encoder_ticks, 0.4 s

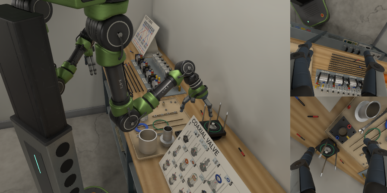R joints 17 1 118 -33 -91 -130, 457 -398 1060, 5 -2 -100, -25 97 -3, 124, tips 0 -72 145, 12 70 147, -12 70 147. L joints 7 -6 131 -34 -99 -135, 414 320 1092, 0 0 -100, 42 91 0, 126, tips 0 75 145, 12 -74 147, -12 -74 147. Torso joints 786. Base. Camera -461 -785 1780, 66 51 -55, 61 -79 1
2239,2055,3386,1668,1008,573,124,0,-72,145,12,70,147,-12,70,147,2125,1984,3533,1666,920,513,126,0,75,145,12,-74,147,-12,-74,147,786,0,0,2048

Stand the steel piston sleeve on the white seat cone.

2121,1875,3500,1620,960,700,124,0,-72,145,12,70,147,-12,70,147,2124,1985,3531,1666,920,514,126,0,75,145,12,-74,147,-12,-74,147,786,0,0,2048
